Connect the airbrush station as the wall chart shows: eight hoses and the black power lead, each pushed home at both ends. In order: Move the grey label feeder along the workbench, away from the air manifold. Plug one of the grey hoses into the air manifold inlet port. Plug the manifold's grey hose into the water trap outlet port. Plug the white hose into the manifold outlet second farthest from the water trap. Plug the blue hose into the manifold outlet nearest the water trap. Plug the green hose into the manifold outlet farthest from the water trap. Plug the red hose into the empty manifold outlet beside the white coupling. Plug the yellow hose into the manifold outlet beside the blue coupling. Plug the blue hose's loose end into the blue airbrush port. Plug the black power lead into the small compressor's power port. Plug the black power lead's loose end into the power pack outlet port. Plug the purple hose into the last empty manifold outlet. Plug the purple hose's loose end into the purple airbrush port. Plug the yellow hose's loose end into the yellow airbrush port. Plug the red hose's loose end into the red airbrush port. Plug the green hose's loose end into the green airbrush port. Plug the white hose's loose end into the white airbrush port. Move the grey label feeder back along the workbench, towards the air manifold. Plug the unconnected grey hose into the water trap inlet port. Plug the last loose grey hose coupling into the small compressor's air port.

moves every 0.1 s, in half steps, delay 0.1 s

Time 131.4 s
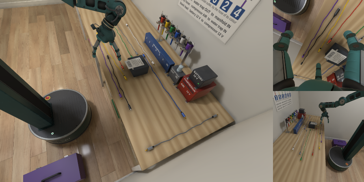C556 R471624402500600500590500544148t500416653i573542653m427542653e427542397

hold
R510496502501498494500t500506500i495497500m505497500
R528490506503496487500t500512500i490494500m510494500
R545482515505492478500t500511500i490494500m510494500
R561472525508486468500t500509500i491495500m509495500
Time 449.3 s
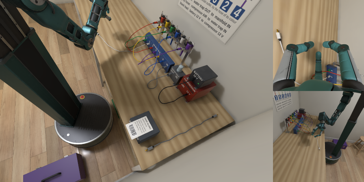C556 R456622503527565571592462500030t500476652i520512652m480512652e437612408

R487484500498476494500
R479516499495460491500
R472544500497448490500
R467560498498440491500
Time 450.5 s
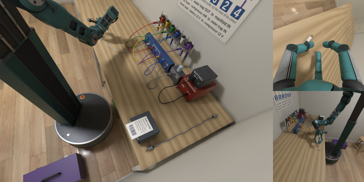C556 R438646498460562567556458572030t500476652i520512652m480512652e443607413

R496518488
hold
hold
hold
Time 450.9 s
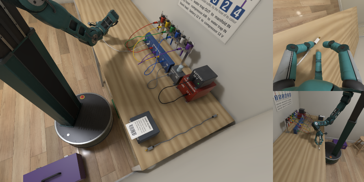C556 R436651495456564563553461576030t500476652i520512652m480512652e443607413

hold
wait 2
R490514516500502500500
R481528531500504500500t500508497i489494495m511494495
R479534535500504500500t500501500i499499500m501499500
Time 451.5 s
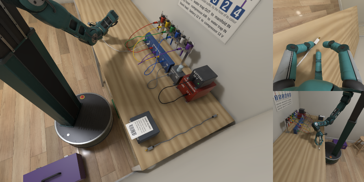C556 R435653498457564563553462575030t500477652i520511652m480512652e443607413

R483528530500504500500t500506498i492496497m508496497
R488520520t500516492i481489488m519489488
R493512511t500501502i501501502m499501502
R498510504t500500501i499500501m501500501
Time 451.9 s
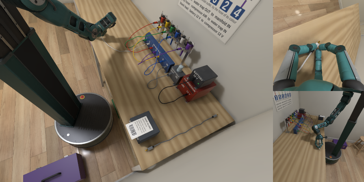C556 R432658503458564564555462574000t500490647i506504646m494504646e442603418

R498510501t500490505i510506506m490506506
Rt500496502i506503503m489506507
Rt500496502m486508508
Rt500504501i498499501m493504507
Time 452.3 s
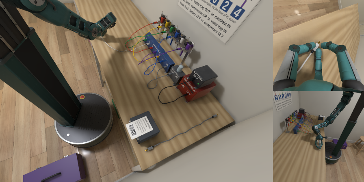C556 R432659504458564565555461574014t500481652i515509652m491505648e442602419

Rt500503501m502499502
Rt500504501i496498500m504498500
Rt500499500i496497500m501500499
Rt500506497i492495496m510494495
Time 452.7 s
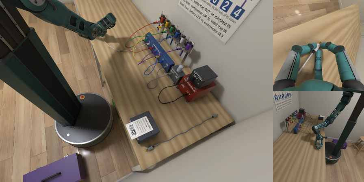C556 R432659503458564564555461574012t500486653i512507652m487508653e442602419

Rt500520488i475486482m527484480
Rt500532478i465480465m539477463
Rt500534474i470483466m541476457
Rt500532476i472484469m539477460
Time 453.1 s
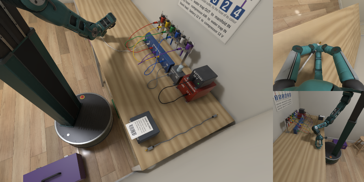C556 R432659504458564565555461574000t500489650i501500646m491505651e442602419

Rt500532475i471483468m540477458
hold
Rm540477457
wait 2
R505486496500502500500
R510466490500506500500
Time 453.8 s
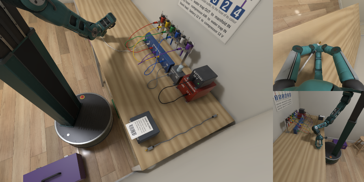C556 R432659504458564565555461574000t500490650i501500646m491505651e442602419

R522448477501514502500t500530478i473485471m538478461
R537442460505520503500t500525483i478487478m534480469
R553444444511528504500t500527481i476486476m536479466
R562450434512534506500t500531477i473484470m539478460
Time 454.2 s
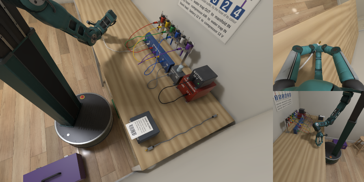C556 R436650499464563569562461568000t500490650i500500646m491505651e441609411

R566458429515540506500t500532476i471484468m540477457
R566464429514542504500
R564470430513544503500
R561472432511544501500
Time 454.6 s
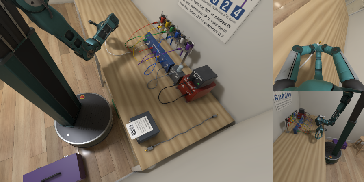C556 R450641485483555582579458545000t500490650i500500646m491505651e439618393

R556474436509544498500
R555472437506544498500
R553474439506544498500
R552474440506544498500
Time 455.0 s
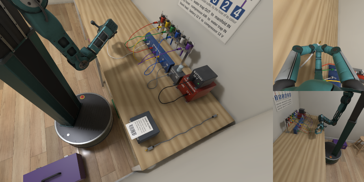C556 R463635472510550586588456516000t500490650i500500646m491505651e433623379

R549474442503544497500
R549472442500546497500
R550472441499546498500
R550472441499544498500t500528481i476486475m536479465
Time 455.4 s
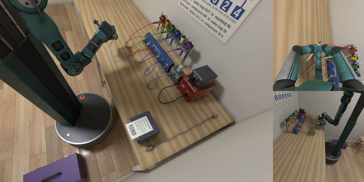C556 R475629459538548579588454486000t500490650i500500646m491505651e427625371

R553470441497544497500t500523486i481489482m531482473
R553470441496544498500t500526483i477487478m534480468
R555468437496546501500t500524484i479488480m533481470
R561466435494546502500t500523485i481489482m531482473
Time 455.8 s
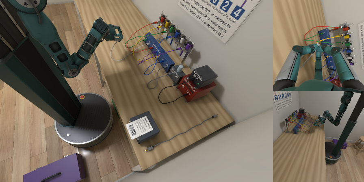C556 R487623446561549562578453460000t500490650i500500646m491505651e424625368

R569466436494544502500t500526482i477487477m534480467
R577468440493542504500t500529479i474485472m537478462
R585472443494538505500t500532475i471483467m540477456
R592478451494532508500
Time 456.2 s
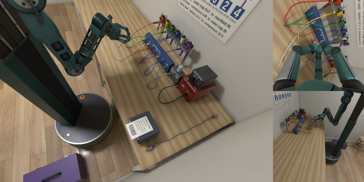C556 R501616432576552538563452439000t500490650i500500646m491505651e431624372

R599484463494524508500t500528480i475486474m536479464
R603490475495514507500t500523486i480489482m531482473
R608498490495506507500t500526482i477487477m535480467
R608506502496502508500t500529479i474485472m538478462
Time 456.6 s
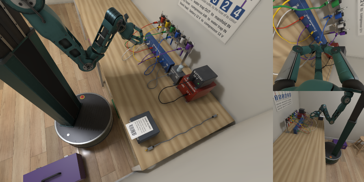C556 R522613423579558522554453431000t500490650i500500646m491505651e447620378

R607510514496500508500t500532475i471483467m540477456
R605514521497500505500
R600514524498500504500t500532476
R594514527498500504500
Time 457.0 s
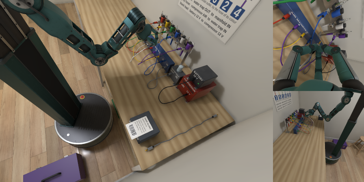C556 R544615425575563520556454431000t500490650i500500646m491505651e463612382

R583510526
R569510521
R552508520500498500500
R537506517
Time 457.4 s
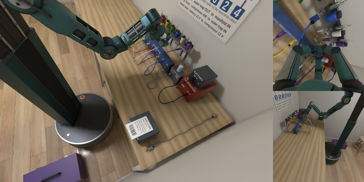C556 R562617430574565519557454432000t500490650i500500646m491505651e475603386

R519502510
R507500505t500530478i473484470m539477459
Rt500525483i478487478m534480468
Rt500523486i481489482m531482472
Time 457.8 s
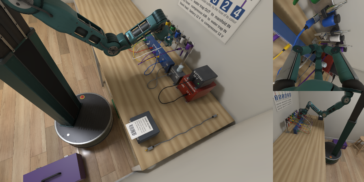C556 R568618432574565519558454432000t500490650i500500646m491505651e479599387

hold
hold
hold
hold
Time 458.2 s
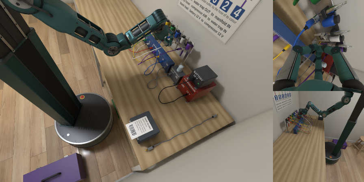C556 R567618432574565519558454432000t500490650i500500646m491505651e479599387

R507500502498502504500
R514500504496502508500
R515498506
R512500506
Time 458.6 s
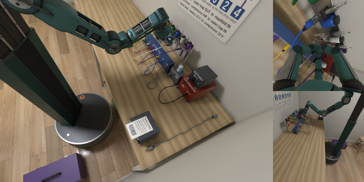C556 R569618433572567518559455432000t500490650i500500646m491505651e481597388

R509500505
R509500505
R508500504
R510500502
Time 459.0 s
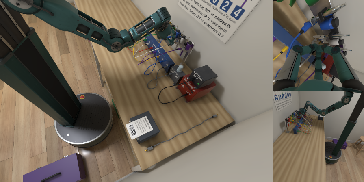C556 R571618434572568518559455432000t500490650i500500646m491505651e482594389

R508498504
R508498504t500525484i479488480m533480470
Rt500528480i475486474m537478464
Rt500531477i472484469m539477458
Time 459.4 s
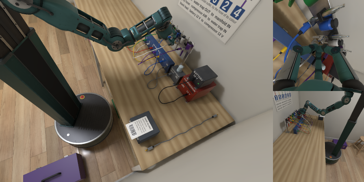C556 R572618434571568517559456433000t500490650i500500646m491505651e483593390

Rt500532475i471483467m541476455
hold
R507498505
hold
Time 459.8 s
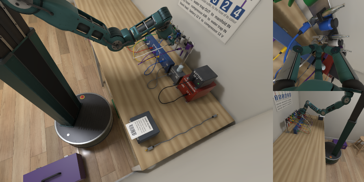C556 R572618434571568517559456432000t500490650i500500646m491505651e484593390

R509498505
R511498507
Rt500532475i472484468m540477457
Rt500524483i480488480m532482470
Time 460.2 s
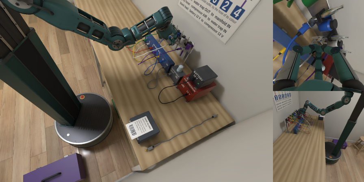C556 R573618435571568517559456432000t500490650i500500646m491505651e484592390

R503500503502500496500t500506496i500500498m511493491
R500502500507496487500t500491502i515509506m494503500
R499504498514494479500t500490503i517510507m491505502
R496506495515494475500t500489503m491505502
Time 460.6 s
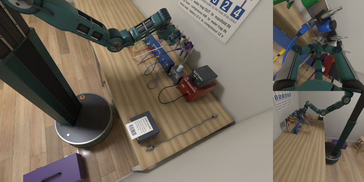C556 R573618435575563521557454432006t500486651i507504648m489506650e483594389

R495506497516492472500t500495502m494503502
R495506497516492472500t500499500m498501500
R495508497516492472500
R495512497517492473500t500501499m501500500
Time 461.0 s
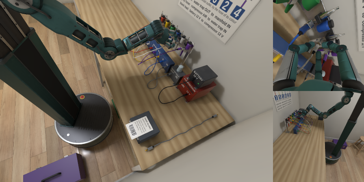C556 R573619435584545531552452429025t500479653i517510653m482511652e475603384

R495514497517494473500
R496514495517494470500
R496514495514494473500
R497510497510496484500
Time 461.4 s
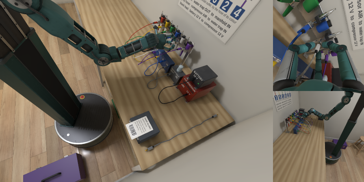C556 R572621434589523539545451426024t500480652i517510653m482510653e467610380

hold
hold
Rt500502501i497498500m503498500
Rt500504500i495497500m505497500
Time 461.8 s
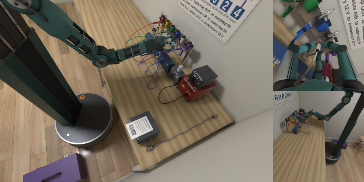C556 R572621434589518541544451425024t500480652i517510653m482510653e465612378

Rt500505500
Rt500505500i495497500m505497500
Rt500505500i495497500m505497500
Rt500505500i495497500m505497500
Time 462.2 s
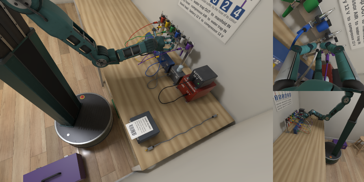C556 R572621434589518541544451425012t500485653i512507653m488507653e465612378

Rt500501500i498499499m502499499
Rt500516491i479488486m521488486
Rt500530480i464479468m536479468
Rt500538470i456475451m544475451
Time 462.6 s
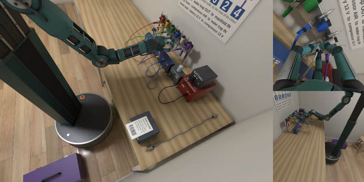C556 R572621434589518541544451425006t500488652i509505653m490506653e465612378

Ri457475452m543475452
R501502502
R505500503
R512500506
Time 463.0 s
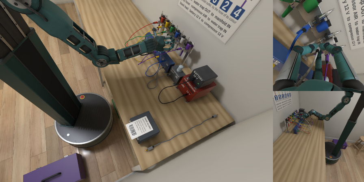C556 R572621434590518541544451425005t500489652i509505652m491505652e465612378

R518500509
R522500511
R524500511
R527498511499500498500
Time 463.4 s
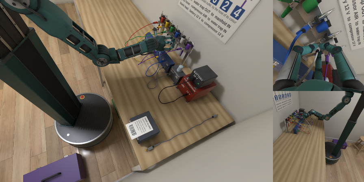C556 R573621434589518541544451425004t500489651i508505652m491505652e467611379

R526498513
hold
R522498511
hold
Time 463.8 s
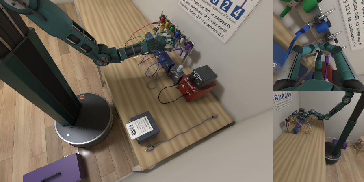C556 R574621435589518541544451425004t500489651i508505652m491505652e468610379

hold
R509500505t500533476i461478460m540477460
R500500500t500517489i478487481m523487481
R497500500t500496499i502501497m499500497
R494500499t500488501i511507500m489506500
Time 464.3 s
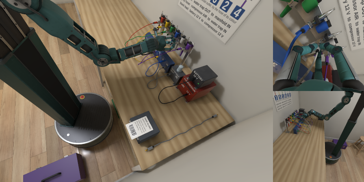C556 R573621435590517541544451425006t500488651i509505652m490506652e467610379

R489498496t500487501i513507501m488507501
R484496493t500490502i512507503m489506502
R478494489t500495501i504502501m496502501
R473494489
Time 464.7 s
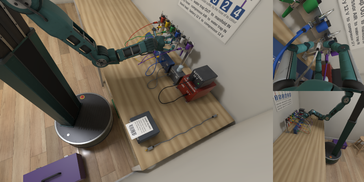C556 R571621434590518541544451425033t500476652i522513652m479512652e465612378

R466488484i498499500m501499500
R461482480
R463478483t500501500
R471478487t500502500
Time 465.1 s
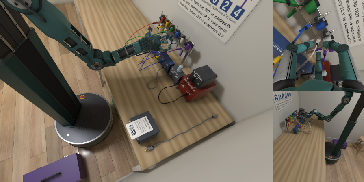C556 R564618430589518541544451425032t500474653i520512652m479512652e459615376

R487486493
R496494498
hold
hold
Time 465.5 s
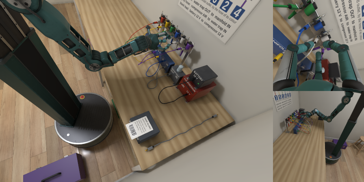C556 R561615429590518541544451425031t500476653i520512652m479512652e456617375

hold
hold
R500492500
R500482500e502484499
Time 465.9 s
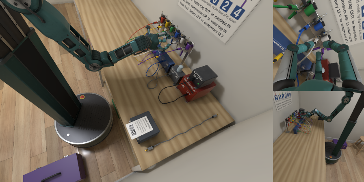C556 R561615429590518541544451425031t500476653i520512652m479512652e456617375

R502468499e502468499
R500458500e500458500
R500448500e503456500
R500446500e503456500
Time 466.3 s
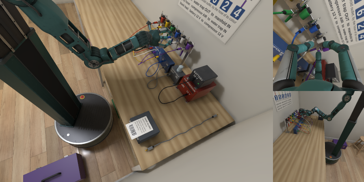C556 R561608429590517541544451425031t500476653i520512652m479512652e457611375

R500452500e503456500
R500456500e500458500
R500460500e500458500
R500460500e500458500
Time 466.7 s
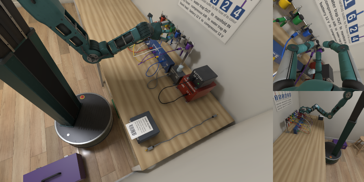C556 R561598429590518541544451425031t500476653i520512652m479512652e457602375

R500458500e500458500
R500458500e500458500
R500460500e500458500
R500460500e499458498
